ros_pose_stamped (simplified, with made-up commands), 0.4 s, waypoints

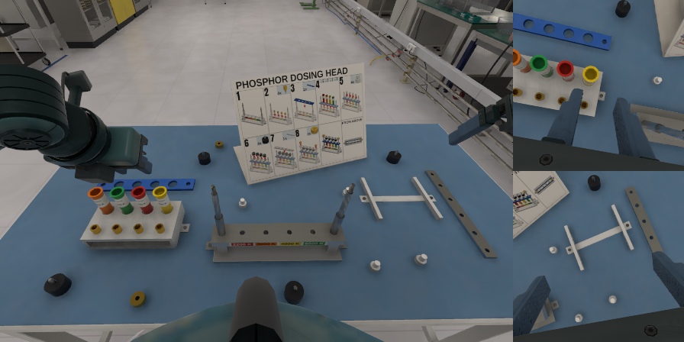R 432 -399 301, 49 -8 -87, -17 -99 0, 110. L 420 217 253, 52 0 -86, 0 -100 0, 34. Base. Head 0 45. Camera 111 0 548, 71 0 -70, 0 -100 0
right_pose: {position: {x: 0.4323, y: -0.3993, z: 0.3011}, orientation: {x: 0.962, y: -0.083, z: 0.258, w: 0.022}}
right_gripper: {position: 0.1100}
left_pose: {position: {x: 0.4201, y: 0.2166, z: 0.2532}, orientation: {x: 0.963, y: 0.001, z: 0.268, w: 0.002}}
left_gripper: {position: 0.0341}
base: {forward: 0.0000, left: 0.0000, turn_left: 0.000}
head: {pan: -0.001, tilt: 0.778}

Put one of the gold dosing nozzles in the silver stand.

left_pose: {position: {x: 0.4222, y: 0.2243, z: 0.0864}, orientation: {x: 0.923, y: 0.003, z: 0.384, w: -0.001}}
